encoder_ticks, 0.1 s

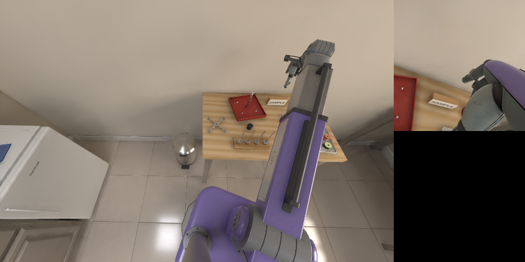R joints 3 106 156 2 -69 -3, 773 -15 318, 0 0 -100, 100 0 0, 65, tips 15 -10 122, 16 103 119, 7 36 87, -8 32 78, -18 32 71. Torso joints 706. Base. Camera 20 197 810, 49 19 -85, 36 -93 0
2081,3253,156,2069,1263,2014,65,15,-10,122,16,103,119,7,36,87,-8,32,78,-18,32,71,706,0,0,2048

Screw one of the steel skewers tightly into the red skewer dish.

2082,3253,156,2069,1263,2013,65,15,-10,122,16,103,119,7,36,86,-9,32,78,-18,32,71,706,-10,29,2048
